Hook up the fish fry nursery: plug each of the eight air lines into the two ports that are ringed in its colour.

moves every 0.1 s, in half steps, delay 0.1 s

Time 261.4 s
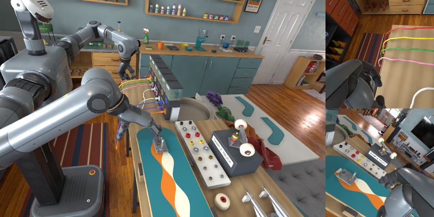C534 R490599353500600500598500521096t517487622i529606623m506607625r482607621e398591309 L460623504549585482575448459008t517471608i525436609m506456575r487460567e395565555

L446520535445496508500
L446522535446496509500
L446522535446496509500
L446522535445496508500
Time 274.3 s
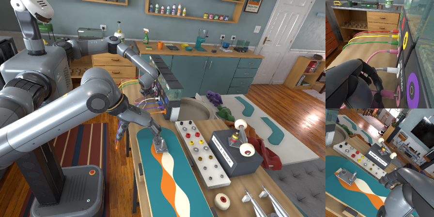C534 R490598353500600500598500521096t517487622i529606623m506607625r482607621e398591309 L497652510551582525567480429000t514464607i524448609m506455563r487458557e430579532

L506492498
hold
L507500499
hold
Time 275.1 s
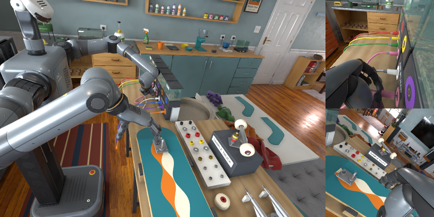C534 R490598353500600500598500521096t517487622i529606623m506607625r482607621e398591309 L497650510551582525567480429000t514463607i524447610m506455563r487458557e430579532

L524498499
L527500502
L524504501
L524504501
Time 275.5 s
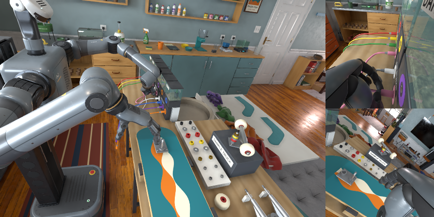C534 R490598353500600500598500521096t517487622i529606623m506607625r482607621e398591309 L499649510550583525568481429000t514461606i525446610m506455563r487458557e431579530

L522502503
L514502502
L504502502
L500504500
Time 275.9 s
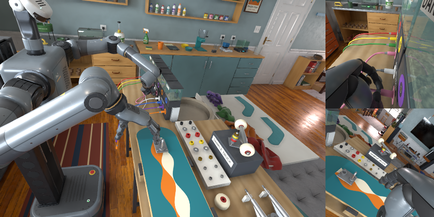C534 R489598353500600500598500521096t517487622i529606623m506607625r482607621e398591309 L499649510551582525568480429000t514461605i525445610m506455563r487458557e431579530

L496504498
hold
hold
R500502500 L499502498
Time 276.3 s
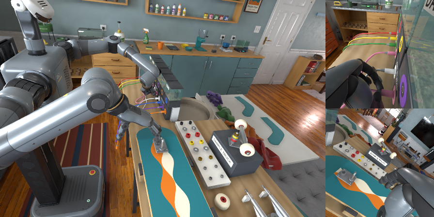C534 R490599353500600500598500521096t517487622i529606623m506607625r482607621e398591309 L499649510551582525567480429000t515462606i525446610m506455563r487458557e430578531

hold
Li499514491r500499500
Lt504495498i500508494m500501502r500500502
L499500498t503503500i500498497m500502507r500501505
L499492498t503508502i501491499m500500508r500503507
R499502498 L495484497t502508501i501491499m500500509r500502508
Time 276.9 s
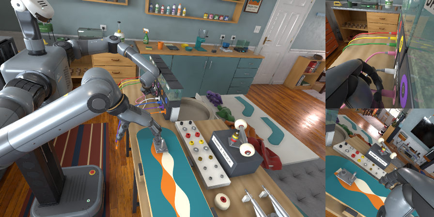C534 R490599353500600500598500521096t517487622i529606623m506607625r482607621e398591309 L498649510551582525567480429000t515463606i525446610m506456566r487458558e430578531

L484472492t502508501i501492500r500500508
L471462490t500503500i500497500r500499505
L457452491r500500501e478460517
L445446492t500499500r500500499e472442517
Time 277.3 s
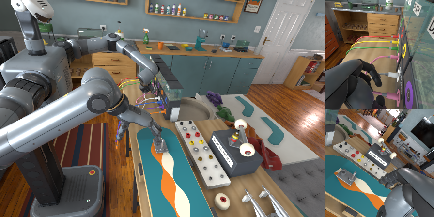C534 R490599353500600500598500521096t517487622i529606623m506607625r482607621e398591309 L496644508551582525567480428008t517471607i525436608m506456575r487460567e428575533

L435442495i500501500e462428517
L427442504498500501500e451434526
L423448515494498502500
L424454527488496502500
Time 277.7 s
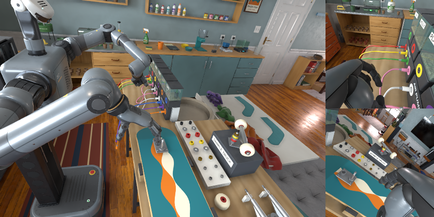C534 R490599353500600500598500521096t517487622i529606623m506607625r482607621e398591309 L481630507552582525567479428007t517470607i525437609m506456575r487460567e420562538

L429468533480494503500
L435480534470494504500
L442494533461492505500
L446506532452492507500
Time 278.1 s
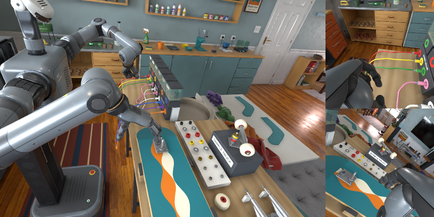C534 R490599353500600500598500521096t517487622i529606623m506607625r482607621e398591309 L467623512550585516569472433007t517470607i525437608m506456575r487460567e403559550

L450514530448490508500
L452516530447490507500
L454518529447490507500
L453518527447492507500
